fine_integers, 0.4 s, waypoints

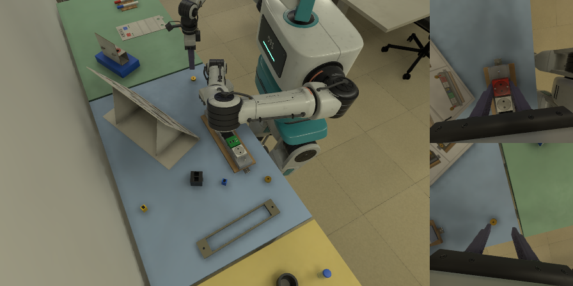R 346 -358 91, 0 0 -100, -19 -98 0, 59. L 307 -46 57, -1 0 -100, -98 -22 1, 44. Base. Camera 490 630 947, -14 -51 -85, -97 25 1
34604,-35818,9090,-31225,3043,-54,5870,30667,-4629,5679,24475,-19618,-62,4374,0,0,0

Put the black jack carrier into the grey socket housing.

34645,-35872,9138,-31225,3042,-48,5870,30668,-4622,5679,24545,-19511,-34,6674,-32,-3,4
